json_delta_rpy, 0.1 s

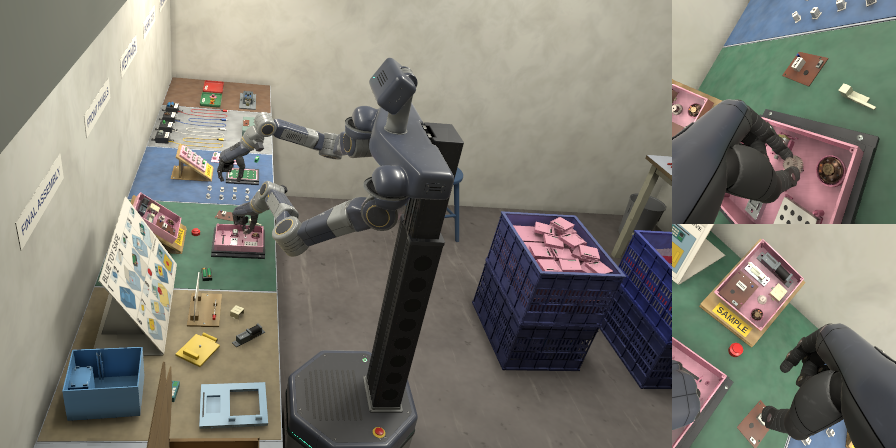R 511 -342 212, 1 0 -100, 100 10 1, 27, tips 15 18 125, 15 75 126, 6 44 74, -10 40 66, -22 39 60. L 444 -262 50, 0 0 -100, -76 65 0, 1, tips 15 -35 124, 16 -58 126, 7 -44 66, -10 -42 59, -22 -41 53. Base. Camera 459 1558 1255, -16 -83 -53, -99 10 13

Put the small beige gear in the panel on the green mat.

{"left": {"position": {"x": 0.4, "y": 1.0, "z": -0.4}}}
